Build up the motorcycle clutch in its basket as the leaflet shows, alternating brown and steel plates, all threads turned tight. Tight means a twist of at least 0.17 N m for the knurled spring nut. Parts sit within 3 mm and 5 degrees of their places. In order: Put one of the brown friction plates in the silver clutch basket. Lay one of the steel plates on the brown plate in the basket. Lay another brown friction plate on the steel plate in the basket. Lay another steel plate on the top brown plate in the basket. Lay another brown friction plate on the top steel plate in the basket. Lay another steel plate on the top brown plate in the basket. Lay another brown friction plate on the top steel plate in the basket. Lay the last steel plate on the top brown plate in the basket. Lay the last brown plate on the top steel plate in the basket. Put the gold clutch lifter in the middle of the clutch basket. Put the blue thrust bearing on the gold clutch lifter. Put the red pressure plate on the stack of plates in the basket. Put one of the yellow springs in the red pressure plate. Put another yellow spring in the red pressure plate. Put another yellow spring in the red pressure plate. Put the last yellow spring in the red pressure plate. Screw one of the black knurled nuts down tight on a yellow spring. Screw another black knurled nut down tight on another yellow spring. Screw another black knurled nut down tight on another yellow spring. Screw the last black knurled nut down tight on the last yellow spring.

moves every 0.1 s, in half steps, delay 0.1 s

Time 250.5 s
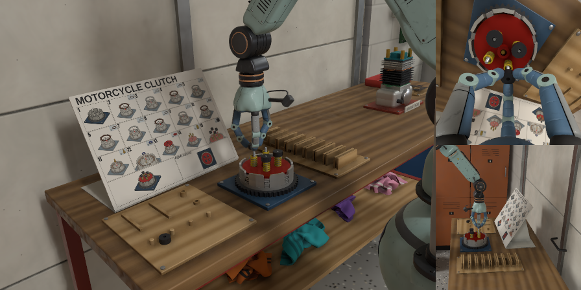C521 R517593487500600500418500443018t500484647i514509646m484509647e561469442

R502502499502496499500
R504506498502492499500
R503510497500482500500
R501510497500460500500
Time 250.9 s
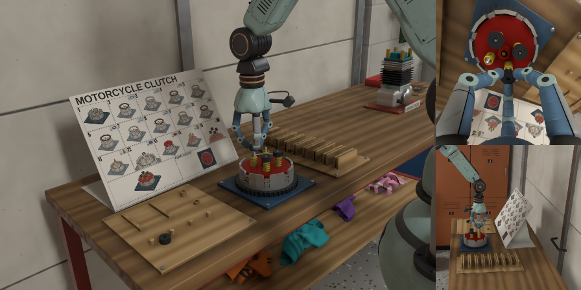C521 R518593487500600501420501441018t500484647i514509647m484509647e561468442

R500508500500438500500
R501506502500414500500
R501504502499398498500
R500502500499394498500
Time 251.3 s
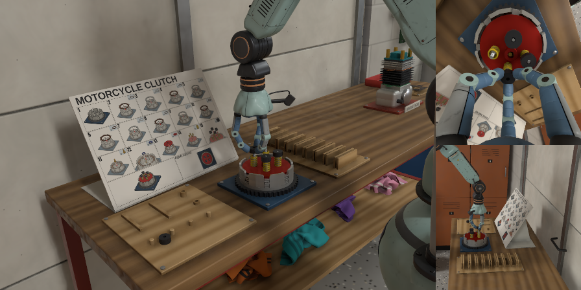C521 R518595487500600501463501407018t500483647i514509646m484509647e560469443

R500502500500396500500
R501504502500400500500
R499506503500416500500
R498508501500442500500i489490493m513491493
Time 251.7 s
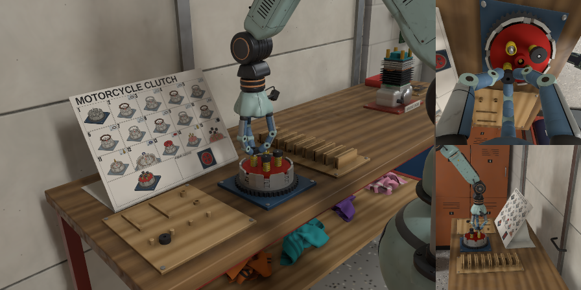C521 R518596487500600501530501405018t500483647i514509646m484509647e560470443

R500506500500464500500
hold
R500500500500496500500
hold
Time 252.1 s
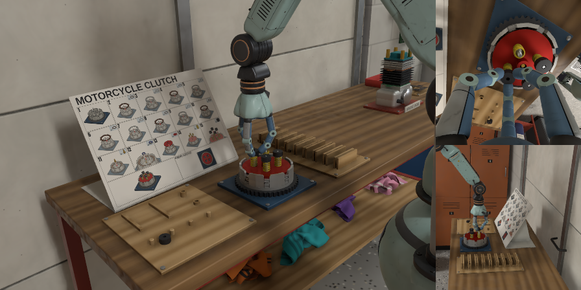C521 R518597487500600501557501418018t500483647i514509647m484508647e560470444

hold
R500502500500548500500
R500502500500594500500
R498500501500610500500
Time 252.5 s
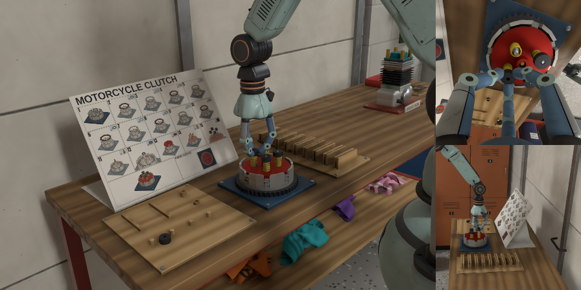C521 R518597487500600500536501407018t500483647i514508647m485509647e560470444

R498502501500614500500
R498502501500612500500
R498500501500610500500i487491493m511489493
R498500501501612502500
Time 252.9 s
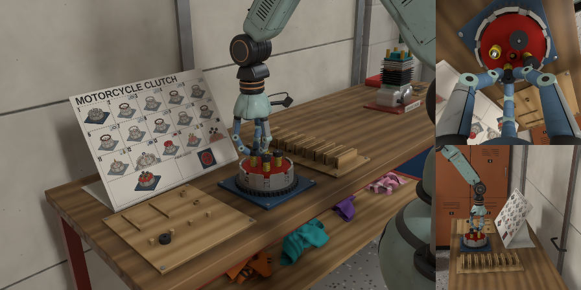C521 R518597487500600500463500407018t500483647i515508647m486509646e559470444

R500502500501614502500
R500502500500614500500
R500502500500612500500
R500502500500610500500
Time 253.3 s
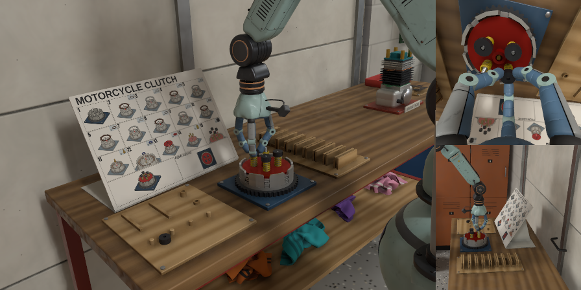C521 R518597487500600500403500476018t500483647i515508647m486509646e559470444

R500500500501612502500
R500502500501614502500
R500502500500612500500m510488493
R500502500500614500500
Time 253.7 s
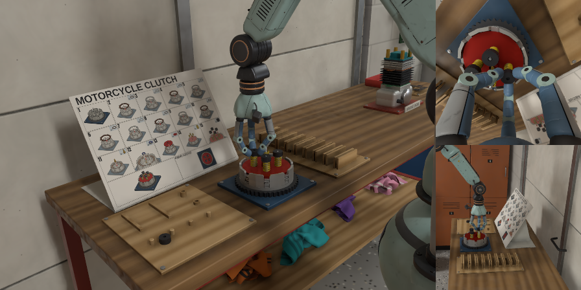C521 R518597487500600501412499548018t500483647i515508647m486509646e559470444

R500502500501614502500
R500500500501612502500
R500502500501612502500
R500502500500612500500
